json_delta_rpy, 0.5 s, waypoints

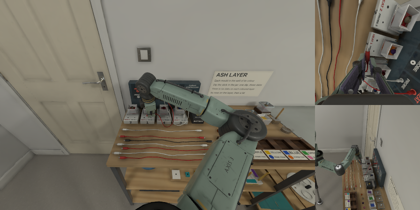R 739 50 917, 33 -2 -94, 91 26 31, 10. Base. Camera 243 2 1343, 81 1 -59, 2 -100 0

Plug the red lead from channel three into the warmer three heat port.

{"arm": {"position": {"x": 12.6, "y": -77.1, "z": 13.6}, "rotation": {"roll": -24.0, "pitch": -20.0, "yaw": 26.8}, "grip": 0.00}, "base": {"forward": -0.2, "left": -0.2, "turn_left": 0.0}}
